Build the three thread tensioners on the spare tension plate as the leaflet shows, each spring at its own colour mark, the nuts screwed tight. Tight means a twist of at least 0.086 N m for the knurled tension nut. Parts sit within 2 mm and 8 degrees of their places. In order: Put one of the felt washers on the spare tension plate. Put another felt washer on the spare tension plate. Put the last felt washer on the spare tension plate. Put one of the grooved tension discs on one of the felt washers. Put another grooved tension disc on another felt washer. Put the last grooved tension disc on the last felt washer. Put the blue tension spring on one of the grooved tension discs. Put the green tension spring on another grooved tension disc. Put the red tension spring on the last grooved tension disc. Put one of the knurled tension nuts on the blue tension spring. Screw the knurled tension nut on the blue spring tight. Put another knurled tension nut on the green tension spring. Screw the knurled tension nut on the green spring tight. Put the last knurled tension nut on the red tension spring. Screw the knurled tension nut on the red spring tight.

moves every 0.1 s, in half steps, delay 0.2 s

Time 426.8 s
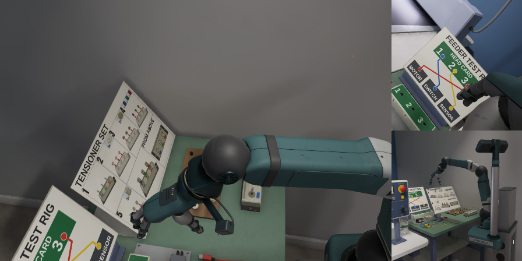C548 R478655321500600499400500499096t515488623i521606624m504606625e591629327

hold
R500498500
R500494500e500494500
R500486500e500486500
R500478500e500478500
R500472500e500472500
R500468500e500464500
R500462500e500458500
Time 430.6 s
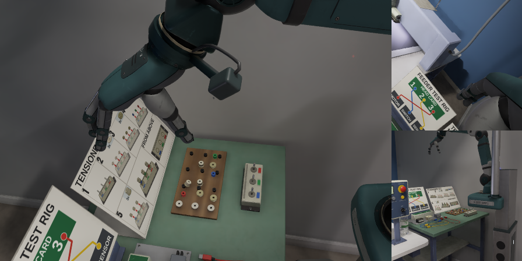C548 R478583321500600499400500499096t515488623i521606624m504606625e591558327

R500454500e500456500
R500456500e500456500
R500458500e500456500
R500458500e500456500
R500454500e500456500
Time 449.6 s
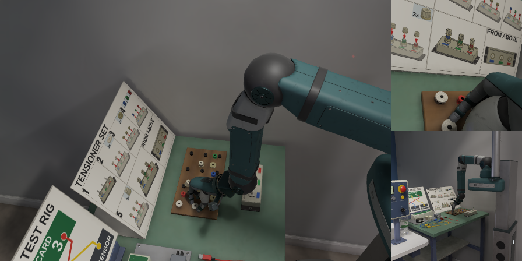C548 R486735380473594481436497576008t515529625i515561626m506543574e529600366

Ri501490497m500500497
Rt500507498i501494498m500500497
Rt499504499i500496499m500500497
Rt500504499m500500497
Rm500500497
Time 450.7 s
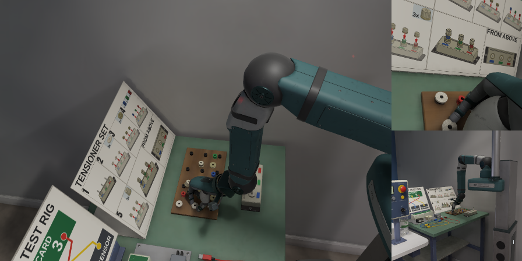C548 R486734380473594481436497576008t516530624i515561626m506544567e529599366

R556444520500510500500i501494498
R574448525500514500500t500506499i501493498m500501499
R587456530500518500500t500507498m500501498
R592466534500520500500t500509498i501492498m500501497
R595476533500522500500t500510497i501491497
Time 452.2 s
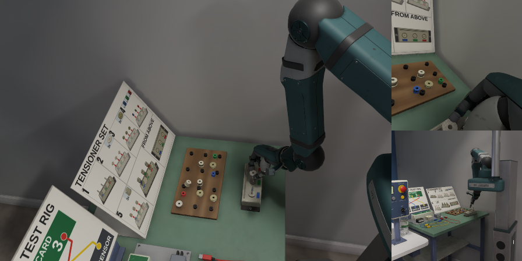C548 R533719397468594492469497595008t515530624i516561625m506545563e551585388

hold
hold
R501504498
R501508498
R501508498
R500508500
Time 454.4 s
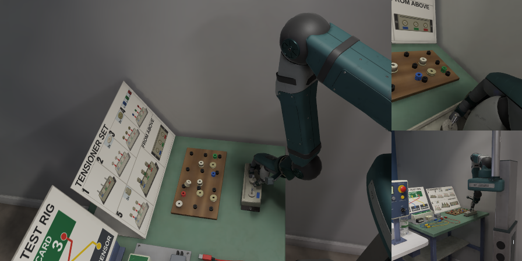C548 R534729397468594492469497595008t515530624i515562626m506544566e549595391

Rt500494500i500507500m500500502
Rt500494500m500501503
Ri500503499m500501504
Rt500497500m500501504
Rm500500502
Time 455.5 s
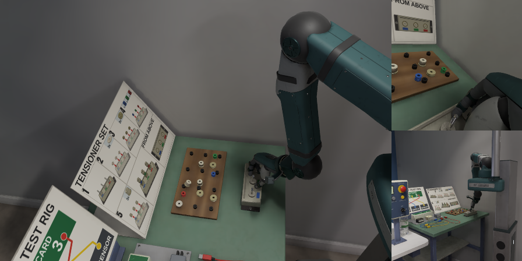C548 R534728397468594492469497595020t515522624i516569625m506544572e549594390

R467458489500490500500t500499500i500502500
R440466479500484500500t500499500i500501500
R416480472499478502500
R401492467499476502500
R396500463499476502500
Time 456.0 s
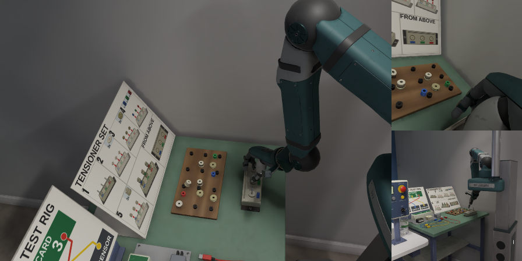C548 R528718395468594490464497593018t515524624i516570625m506543574e548583384

R396504463499478502500
R396510463499478502500
R397514464499480502500
R398518463499482502500
R406522465499484502500
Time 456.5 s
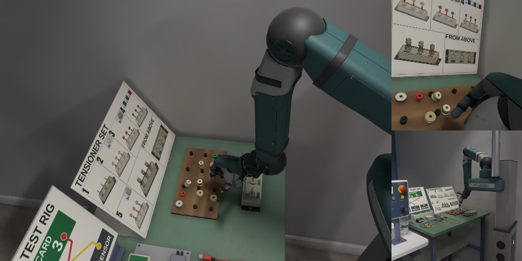C548 R502718386470594484445497584018t515524624i516570625m506543574e538582371

R419522471500486500500
R439522476500490500500
R458518484499494502500
R477514491
R490506496
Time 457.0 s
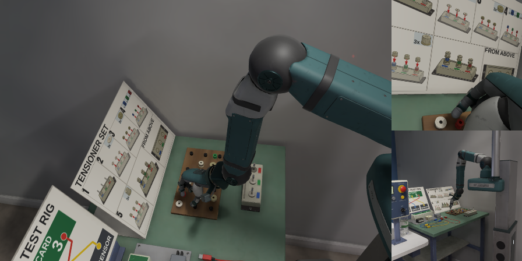C548 R480724378473594479434498575018t515524624i516570625m506543574e530589362

hold
hold
R500500500
R496504507
R488508519
R484516525500502500500
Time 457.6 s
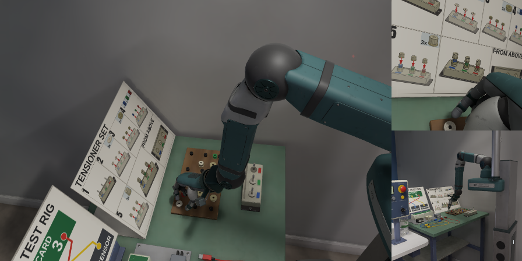C548 R476725377472594479434498575018t515524624i516570625m506543574e529592361

R485528524500502500500
R489534517500502500500
R494532510
R500526504
R502520501
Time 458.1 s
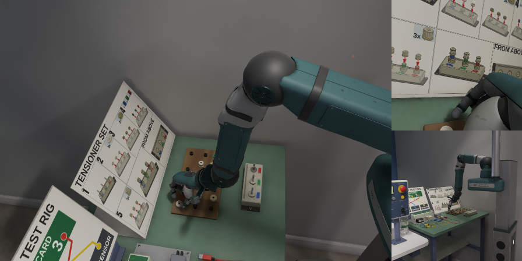C548 R473731381472594479435498576018t515524624i516570625m506543574e528598364

R500512500
hold
hold
Rt500504500i500497500
hold
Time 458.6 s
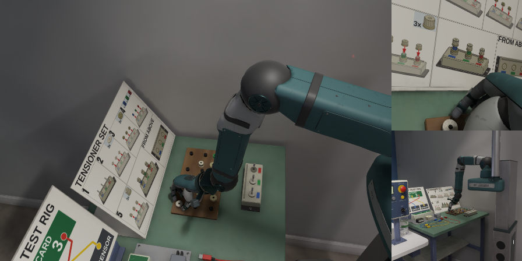C548 R473735382472594479435497576018t515524624i516570625m506543574e527602364

Rt500504500i500497500
Rt499504500i499497500
Ri499497500
Rt500504500i500497500
Rt500504500i500496500
R499502502t500499500i500496500
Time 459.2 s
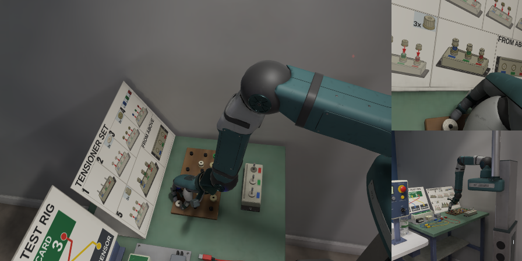C548 R473735382472594479435497576010t515529624i515566625m506543574e527602364

Rt500501500i500501500
Rt501505499i501497499
Rt501510498i501494498m500500497
Rt501511497i501491498
Rm500500497
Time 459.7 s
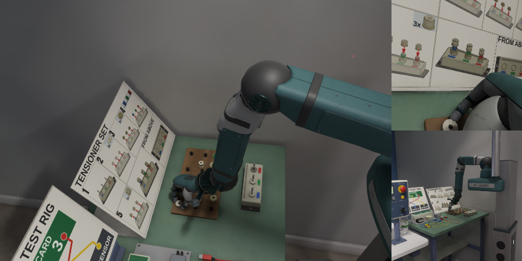C548 R473735382472594479435497576008t515530625i516564625m506543574e527602364

Rt500510497i501491498m500500497
Rm500500497
Rm500500497
Rm500500497
R502498501
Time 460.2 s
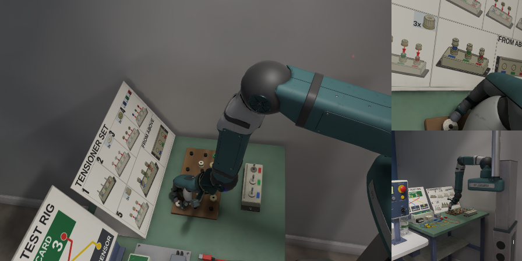C548 R473735382472594479435497576006t516532624i515562625m507543569e527602364

R503484502m500500497
R511468505500502500500
R528454512500504500500
R545448519500508500500m500501498
R566448527500512500500
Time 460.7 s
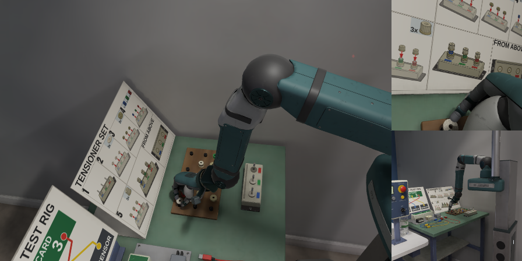C548 R474731383472594480436497577006t515532624i515562625m507544565e528599364

R582452532500516500500
R592460538500518500500
R598470540500520500500
R600478541500520500500
R601482542500522500500
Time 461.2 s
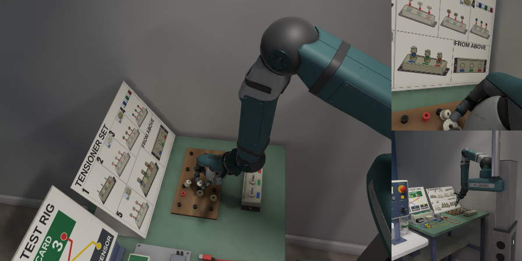C548 R494719391469594484446497584006t515532624i515562625m507545563e536585370

R602486544499524497500
R603492543499524497500
R600500541500524500500
R593506539500524500500
R579512535500522500500
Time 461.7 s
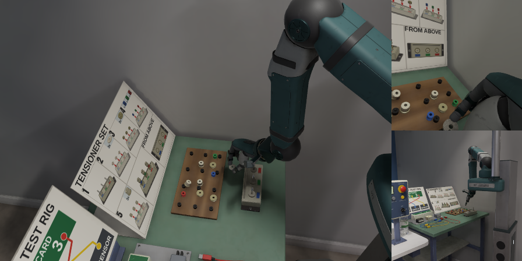C548 R519715402467594490465497593006t515532624i515562625m507545563e548579382

R563516527501516498500
R542520516501510498500
R523518509500506500500
R510512506
R505504503
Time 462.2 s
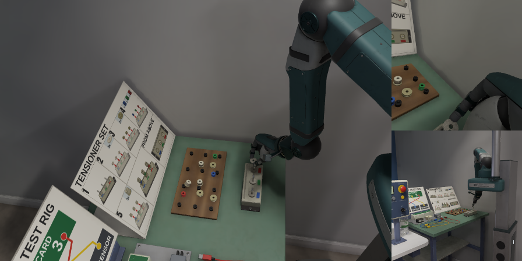C548 R535719409466594495479497598006t515532624i515562625m507545563e556583391

hold
R500500500500500500500
R500500500
R499502497
R499506497
R499508497
R498510499
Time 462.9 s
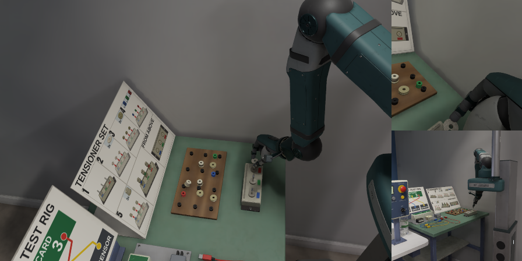C548 R536720409465594496480497598006t515532624i515562625m507545563e557585393

R500512500
R500514500
R500518500
R500522500
R500526500
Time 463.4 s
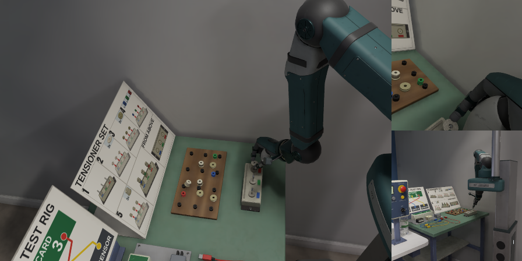C548 R536723409465594496480497598007t515532624i515562625m507545563e556588393

R500524500
R500518500
R500510500
hold
hold
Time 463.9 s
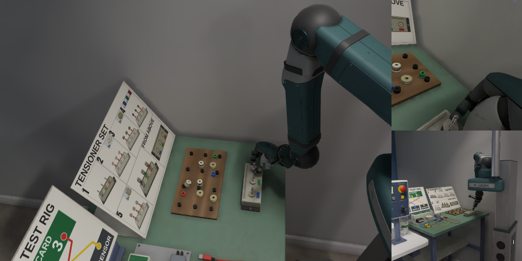C548 R536728409465594495480497598007t515532624i515562625m507545563e555594395

R500500500
hold
Rt501507498i501493498
Rt500502499i500498499
Rt500499500i500501500
Rt500497500i500503500
Rt500495500i500505500
Rt500494500i500505500m500501503
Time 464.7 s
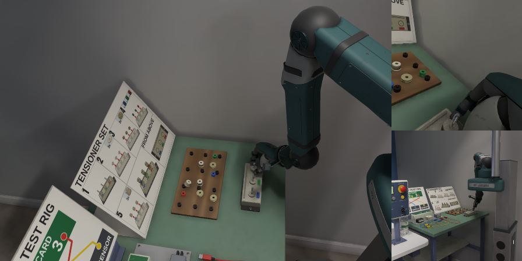C548 R536729409465594496480497598009t515530624i515564625m507545563e555595395

Rt500496500i500503500m500499506
Rm500500506
Rm499500506
Rm499500502
R500498500m500500502
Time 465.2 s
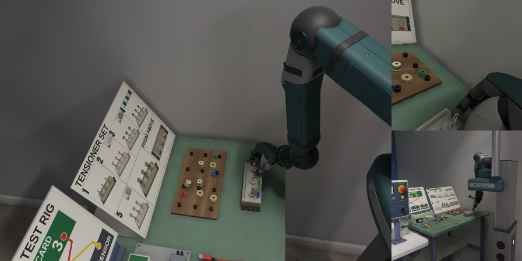C548 R536729409465594495480497598016t515525624i515569625m507544569e555594395

R500490500m500500502
R500480500
R500468500m500500502
R498460499500498500500m500500502
R491458492500496500500
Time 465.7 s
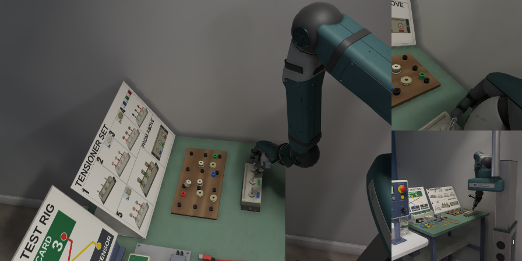C548 R536725409465594496480497598017t515525624i515569625m506544573e556590394

R483458485498494499500
R473458479499490497500
R468460476501488498500
R468472476500488500500
R473486479498490499500
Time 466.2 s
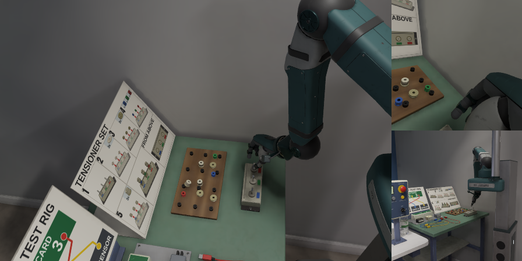C548 R532715405467594494474497597017t515525624i515569625m506544574e555581389

R482496487
hold
hold
hold
Rt500499501i500502501
Rt500491502i499511502
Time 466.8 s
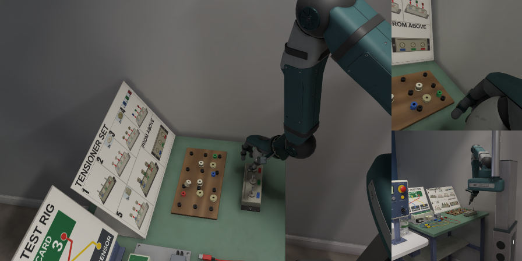C548 R528712402468594491469498595017t515525624i515569625m506544574e553576385

Rt500479502i499523501
Rt500470499i500529498
Rt501473497i501524496
hold
Rt500493498
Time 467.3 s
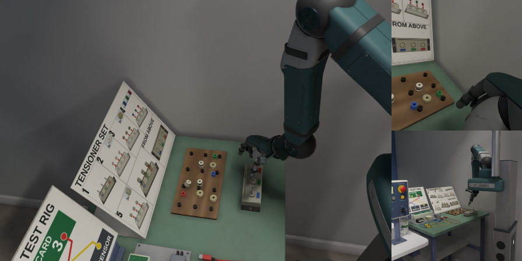C548 R528712402468594491469498595056t515499626i515597626m506544574e553576385

hold
hold
hold
R492514495500496500500t500512501i500485502
R481528486500492500500t500516500i500482497
R466534474501488498500t500514497i500485494
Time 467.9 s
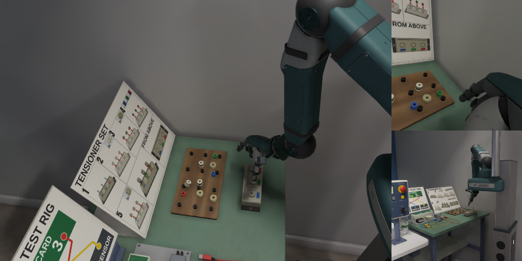C548 R528712402468594491469498595072t515488623i515606623m506544574e553576385

R455534463499484497500t500511492i501486483
R444534454499480497500t501512484i501489486
R437532449501478498500t501511486i501490491
R437532449501478498500t500511491
R441532451499478497500t500509497i500495500
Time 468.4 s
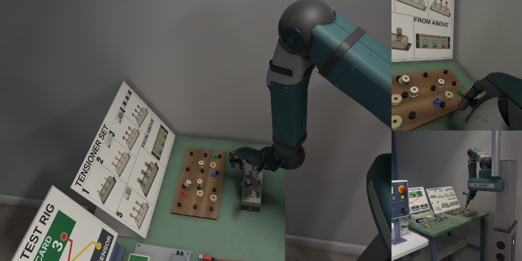C548 R519721394470595487458499591035t516511616i516578610m506544574e544584381

R446530457499482497500t499500499i500497500
R457528464498486499500t500500499i501495499m500500498
R469524474500490500500t500501500i500499500m500499500
R480520483500494500500t501503500
R491512492t500499500m500500501
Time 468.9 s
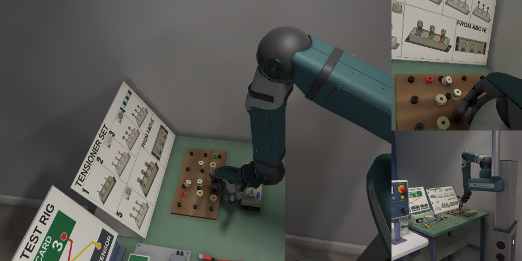C548 R505729383475595483442500582022t516520606i517570607m506544574e534592372

R498504496t500501499i500498499m500500499
Rt500502500i500501500m500500501
Ri500501500m500500501
R499500502
R494504513
R490510524500504500500
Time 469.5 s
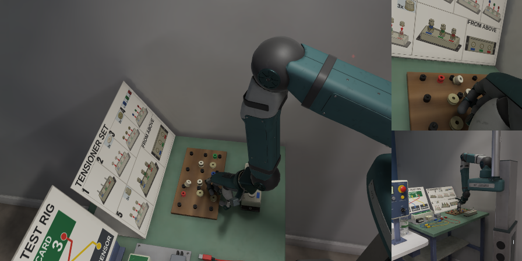C548 R502732380476595482440500580018t516523606i517570607m506543574e533594371

R490520527500504500500
R492528524500504500500
R496530514
R499526506
R501520503
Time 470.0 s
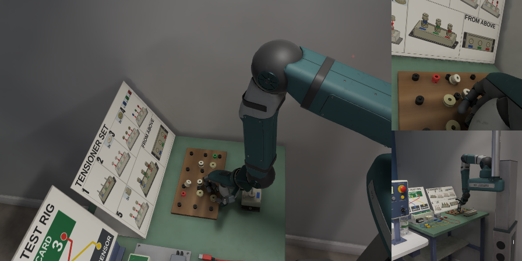C548 R500736385475595482442500582018t516524606i517570607m506543575e533598373

R501514503
hold
R500502500
hold
Rt501504500i500495501
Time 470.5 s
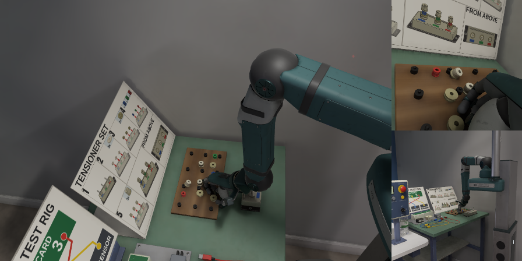C548 R500740386475595483442500582018t516524606i517570607m506543574e533603374

hold
Rt501504500i501495500
Ri501494500
Rt500502500
Rt500501500i500499500
Rt500500499i500499498m500500499
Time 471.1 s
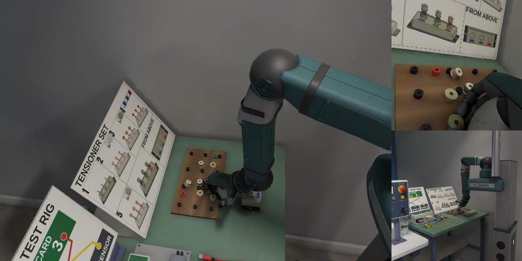C548 R500740386475595483442500582010t517528607i518564608m506543574e533603374

Rt500501498i500497497m500500497
Ri500497498
Rt500503499i500496499m500500497
R501502498m500500497
Rm500500497
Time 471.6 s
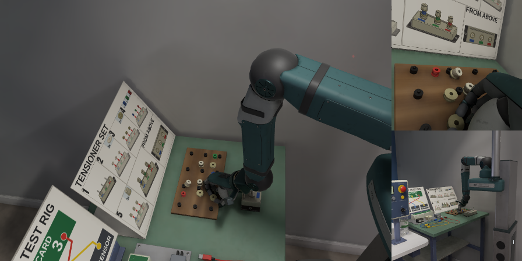C548 R500740386475595483442500582009t517528606i518562607m506543572e533603374

Rm500500497
R500498500i501496499m500500497
R500492500
R501480498m500501497
R503468499t500500499i500497499m500500499
